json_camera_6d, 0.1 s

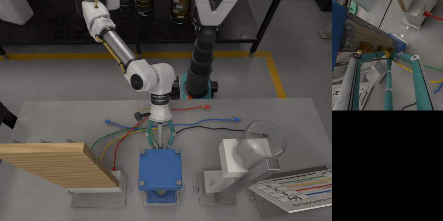R -19 162 784, 1 93 36, -2 -36 93, 15, tips 0 -17 199, 8 10 199, -7 10 199. Base. Camera 1738, 0 -50 -87
{"arm": {"position": [-0.019, 0.162, 0.784], "rotation": [-1.000, 0.013, -0.011, -0.015, -0.358, 0.933], "gripper": 0.015, "thumb": [0.000, -0.017, 0.199], "index": [0.008, 0.010, 0.199], "middle": [-0.007, 0.010, 0.199]}, "base": [0.000, 0.000, 0.000]}

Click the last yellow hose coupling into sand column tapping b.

{"arm": {"position": [-0.019, 0.171, 0.771], "rotation": [-1.000, 0.013, -0.011, -0.014, -0.349, 0.937], "gripper": 0.002, "thumb": [0.000, -0.016, 0.199], "index": [-0.004, 0.001, 0.194], "middle": [0.005, 0.000, 0.194]}, "base": [0.000, 0.000, 0.000]}
